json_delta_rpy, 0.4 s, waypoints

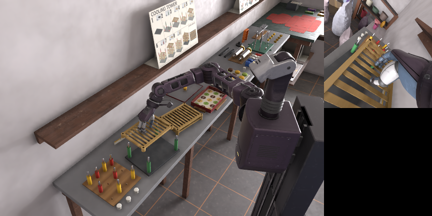R 514 -245 162, 0 0 -100, 58 82 0, 35, tips 11 16 104, 19 63 105, 5 65 105, -8 36 48, -18 35 43. Base. Camera 308 771 1090, 10 -78 -61, -99 -14 1

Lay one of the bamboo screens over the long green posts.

{"arm": {"position": {"x": -0.2, "y": 0.0, "z": -8.3}, "rotation": {"roll": 0.0, "pitch": -0.2, "yaw": 0.0}, "grip": 0.25, "thumb": {"thumb_x": 4.2, "thumb_y": 26.8, "thumb_z": -8.9}, "index": {"index_x": -0.8, "index_y": -12.1, "index_z": -2.9}, "middle": {"middle_x": -0.7, "middle_y": -13.6, "middle_z": -4.4}, "ring": {"ring_x": -0.1, "ring_y": -0.1, "ring_z": 0.4}, "little": {"little_x": 0.4, "little_y": 0.2, "little_z": 0.6}}, "base": {"forward": -0.1, "left": 0.0, "turn_left": 0.0}}
